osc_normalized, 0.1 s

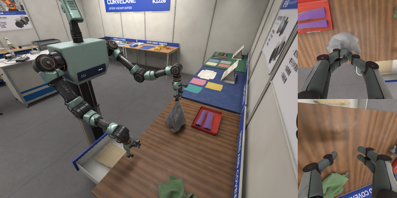R 551 -106 937, 9 31 -95, -9 95 30, 50, tips 0 -34 146, 12 33 147, -12 33 147. L 645 342 1148, 15 0 -99, -14 -99 -2, 0, tips 0 6 144, 12 -6 146, -12 -5 145. Base. Camera 950 -513 1716, -47 69 -55, 83 56 -2

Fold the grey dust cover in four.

[0.000, 0.000, 0.000, 0.000, 0.000, 0.000, 0.21, 0.000, 0.000, 0.000, 0.000, 0.000, 0.000, 0.000, 0.000, 0.000, 0.025, -0.023, 0.052, 0.003, -0.005, 0.001, 1.00, 0.000, 0.000, 0.000, 0.000, 0.000, 0.000, 0.000, 0.000, 0.000, 0.000, 0.000, 0.000]
